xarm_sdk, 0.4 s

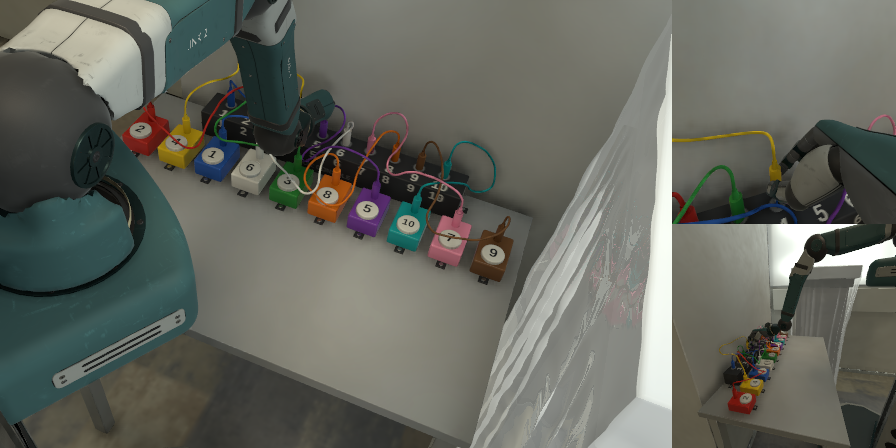R 612 391 829, 20 68 -70, 98 -12 16, 3, tips 15 34 124, 16 60 125, 7 45 63. Base. Camera -12 -411 1653, 46 48 -75, 79 -60 9
arm.set_servo_cartesian([611.5, 391.4, 829.1, 167.5, -44.1, 91.6])
arm.set_gripper_position(28)
arm.move_thumb(15.2, 34.4, 124.0)
arm.move_index(15.7, 59.9, 124.9)
arm.move_middle(6.8, 45.4, 63.1)
base.move(0.0, 0.0, 0.0)

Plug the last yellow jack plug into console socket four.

arm.set_servo_cartesian([611.3, 391.2, 825.9, 167.4, -44.0, 91.5])
arm.set_gripper_position(0)
arm.move_thumb(16.9, 44.4, 121.0)
arm.move_index(17.7, 50.9, 121.9)
arm.move_middle(6.0, 45.4, 62.4)
